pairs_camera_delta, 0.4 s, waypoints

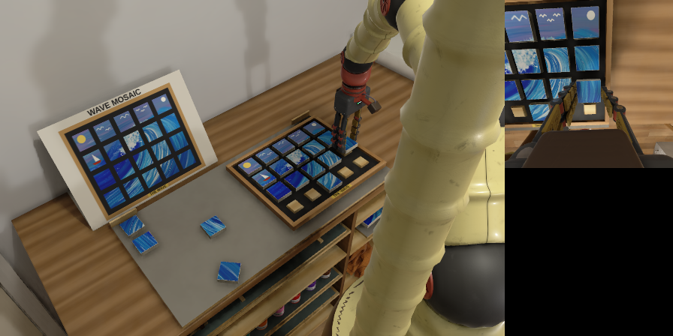R 280 -85 1294, 5 71 70, 78 -46 41, 50. Base. Camera 940, -5 -71 -70

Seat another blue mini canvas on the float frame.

position x=+1 y=+13 z=+13 rotation rx=+0.0 ry=+0.0 rz=+0.0 grip=-5 | base forward=+0 left=+0 turn_left=+0.0
